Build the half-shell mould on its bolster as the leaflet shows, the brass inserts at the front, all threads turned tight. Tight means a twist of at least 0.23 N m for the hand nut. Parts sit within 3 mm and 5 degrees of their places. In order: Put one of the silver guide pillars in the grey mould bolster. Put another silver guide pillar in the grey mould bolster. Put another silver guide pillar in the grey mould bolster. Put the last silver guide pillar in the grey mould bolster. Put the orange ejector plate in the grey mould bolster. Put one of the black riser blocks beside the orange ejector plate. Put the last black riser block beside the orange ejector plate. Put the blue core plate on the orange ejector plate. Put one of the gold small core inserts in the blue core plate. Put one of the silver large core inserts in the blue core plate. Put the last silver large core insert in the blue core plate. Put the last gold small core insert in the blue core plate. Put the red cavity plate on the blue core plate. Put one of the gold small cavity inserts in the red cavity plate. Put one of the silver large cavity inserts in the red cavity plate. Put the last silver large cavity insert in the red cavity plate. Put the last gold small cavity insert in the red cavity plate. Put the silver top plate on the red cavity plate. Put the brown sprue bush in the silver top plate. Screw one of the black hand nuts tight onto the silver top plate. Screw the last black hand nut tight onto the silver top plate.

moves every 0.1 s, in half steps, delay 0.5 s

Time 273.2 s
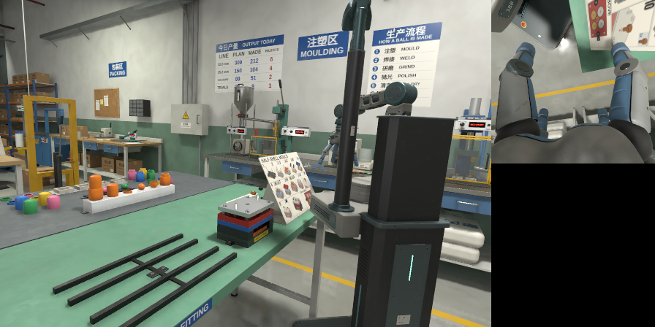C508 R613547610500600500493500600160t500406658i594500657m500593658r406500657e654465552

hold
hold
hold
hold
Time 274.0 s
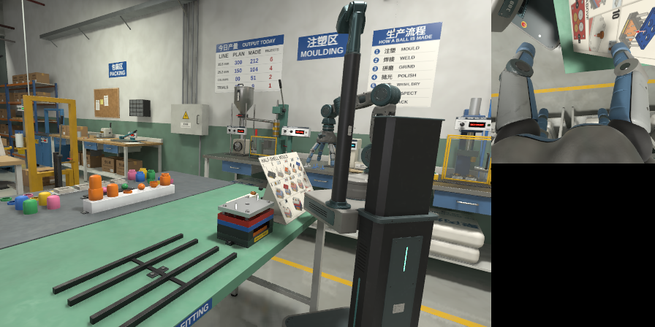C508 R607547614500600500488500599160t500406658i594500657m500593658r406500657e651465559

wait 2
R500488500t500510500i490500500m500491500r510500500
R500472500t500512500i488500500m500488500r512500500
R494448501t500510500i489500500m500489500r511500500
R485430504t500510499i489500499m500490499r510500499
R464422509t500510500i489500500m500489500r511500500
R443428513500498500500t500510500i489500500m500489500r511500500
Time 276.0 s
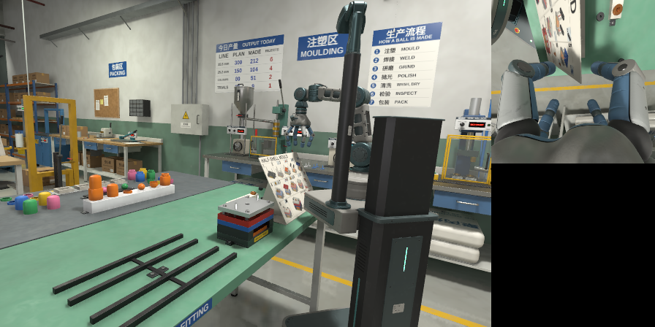C508 R563527625501600499484501599080t500451658i550500658m500551658r450500658e620468582

R396508476500496500500t500504499i496500499m500497499r504500499e415530513
R406510453t500507497i491500497m500493497r509500497e432518494
R419518437502496502500t500500499i499500500m500499500r502500500e447500476
R431532433t500498501e458490469
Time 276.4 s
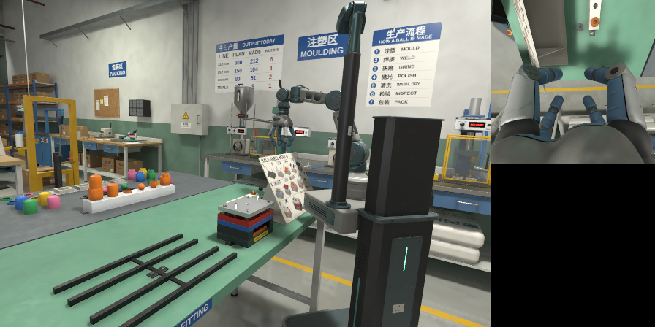C508 R543528629500600500482500598054t500465658i537500658m500538658r462500658e600473590

R451556448m500502501e475488476
R473576467e488494488
R490586486
R499590496
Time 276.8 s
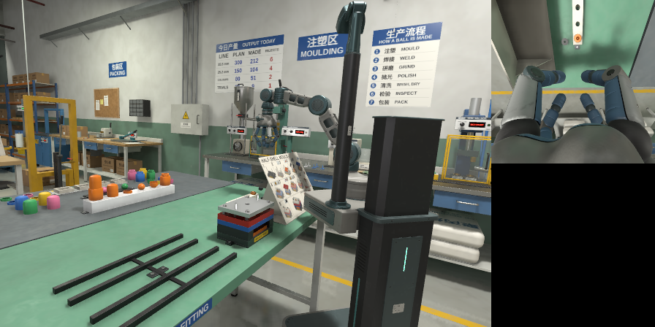C508 R522530623501600499480501598041t500471656i530500656m500531656r469500656e584477590

R500590500
R502590500
R502590500
R502590500
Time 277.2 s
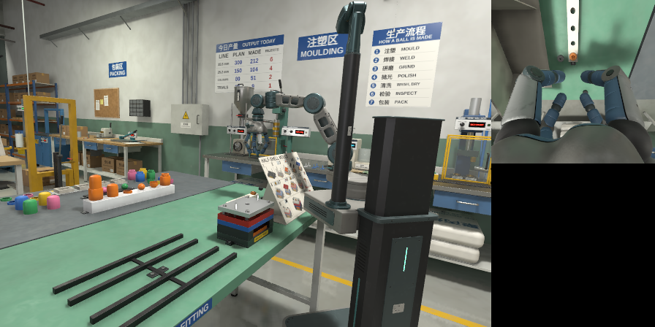C508 R513543614500600500478500598046t500467658i532500658m500532657r468500658e580476587

R500586500
R500580500500498500500
R502560500
R502540502
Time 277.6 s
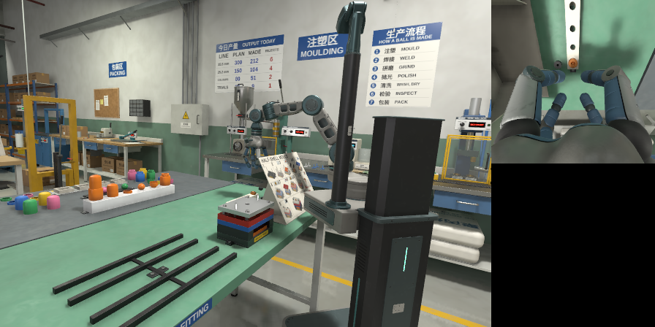C508 R513562613500600500478500598046t500467658i532500658m500532657r468500658e578479588

R502518500
hold
hold
hold
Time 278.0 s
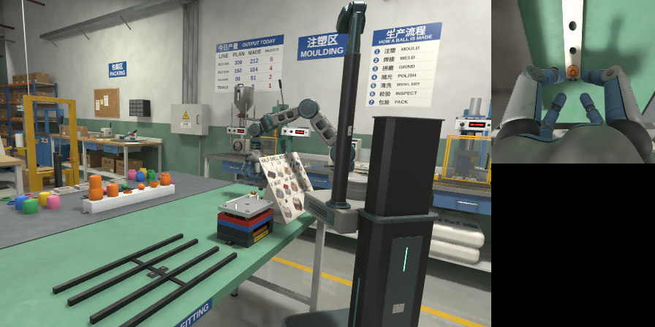C508 R513579613501600500478500597046t500467658i532500658m500532657r468500658e573483590

hold
R498508498
R497520495
R495538493
